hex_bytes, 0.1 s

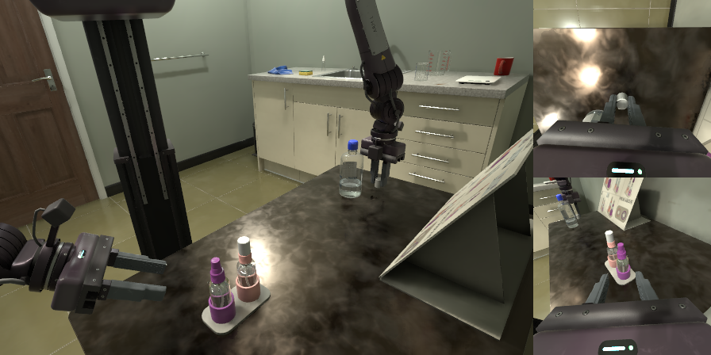R -186 324 356, 85 47 25, 28 0 -96, 48. L 305 400 805, 0 100 0, 63 0 -78, 20. Base. Camera 436, -2 42 91, 100 6 0

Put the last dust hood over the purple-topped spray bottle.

8008008008008008009097D486A7217FF801784E4D800800800
